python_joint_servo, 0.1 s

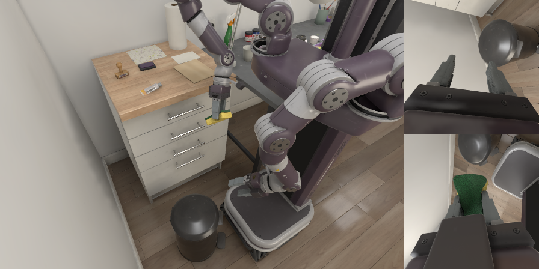R joints 41 58 22 139 -41 -47 50, 249 -215 865, 32 35 -88, -79 -41 -45, 39. L joints -25 106 31 76 -18 -84 78, 295 6 653, 55 -59 -60, -41 43 -80, 62. Torso joints 793. Camera 651 356 1455, -35 -61 -71, -86 51 -1
right.servo_j([0.724, 1.009, 0.379, 2.424, -0.710, -0.819, 0.868])
right.gripper.move(0.039)
left.servo_j([-0.428, 1.842, 0.542, 1.318, -0.313, -1.461, 1.367])
left.gripper.move(0.062)
torso.move(0.793)

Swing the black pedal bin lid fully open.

right.servo_j([0.711, 1.133, 0.454, 2.340, -0.732, -0.904, 0.828])
right.gripper.move(0.036)
left.servo_j([-0.429, 1.842, 0.543, 1.317, -0.312, -1.462, 1.366])
